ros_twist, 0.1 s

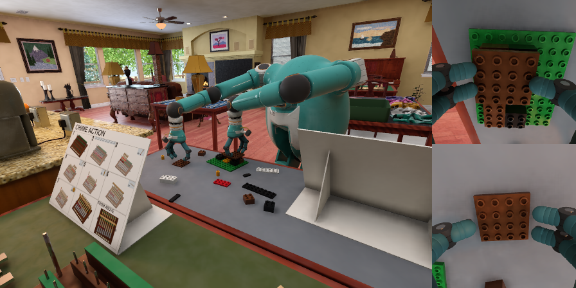R 600 -194 31, 0 0 -100, 42 -91 0, 54, tips 0 -36 134, 12 35 135, -12 35 135. L 376 -43 49, -1 0 -100, 98 20 -1, 50, tips 0 33 132, 12 -34 135, -12 -34 135. Base. Camera 938 722 436, -48 -81 -33, -85 52 -4

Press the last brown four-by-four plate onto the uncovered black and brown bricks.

right_twist: {linear: {x: 0.000, y: 0.000, z: 0.000}, angular: {x: 0.00, y: 0.00, z: 0.00}}
right_gripper: {position: 0.055}
right_thumb: {thumb_x: 0.000, thumb_y: 0.000, thumb_z: 0.000}
right_index: {index_x: 0.000, index_y: 0.000, index_z: 0.000}
right_middle: {middle_x: 0.000, middle_y: 0.000, middle_z: 0.000}
left_twist: {linear: {x: 0.000, y: -0.002, z: -0.006}, angular: {x: -0.03, y: 0.00, z: 0.02}}
left_gripper: {position: 0.035}
left_thumb: {thumb_x: 0.000, thumb_y: 0.000, thumb_z: 0.000}
left_index: {index_x: 0.000, index_y: 0.000, index_z: 0.000}
left_middle: {middle_x: 0.000, middle_y: 0.000, middle_z: 0.000}
cmd_vel: {linear: {x: 0.000, y: 0.000}, angular: {z: 0.00}}
